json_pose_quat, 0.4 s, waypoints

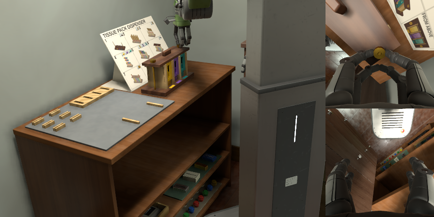R 261 -144 126, 0 0 -100, 0 100 0, 126, tips 18 -74 147, 18 74 147, -18 74 147, -18 -74 147. L 661 49 165, 0 0 -100, 100 1 0, 19, tips 18 16 146, 18 -18 146, -18 -5 141, -18 5 141. Base. Camera -1103 723 672, 87 -27 -41, -32 -94 -7
{"right": {"position": [0.261, -0.144, 0.126], "rotation": [0.000, 0.001, 1.000, 0.000], "gripper": 0.126, "thumb": [0.018, -0.074, 0.147], "index": [0.018, 0.074, 0.147], "middle": [-0.018, 0.074, 0.147], "ring": [-0.018, -0.074, 0.147]}, "left": {"position": [0.661, 0.049, 0.165], "rotation": [0.001, -0.705, -0.709, 0.000], "gripper": 0.019, "thumb": [0.018, 0.016, 0.146], "index": [0.018, -0.018, 0.146], "middle": [-0.018, -0.005, 0.141], "ring": [-0.018, 0.005, 0.141]}, "base": [0.000, 0.000, 0.000]}

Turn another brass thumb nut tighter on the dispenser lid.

{"left": {"position": [0.656, 0.049, 0.165], "rotation": [0.001, -0.788, -0.615, 0.000], "gripper": 0.004, "thumb": [0.018, -0.011, 0.132], "index": [0.017, 0.020, 0.124], "middle": [-0.018, 0.018, 0.127], "ring": [-0.018, -0.018, 0.127]}}
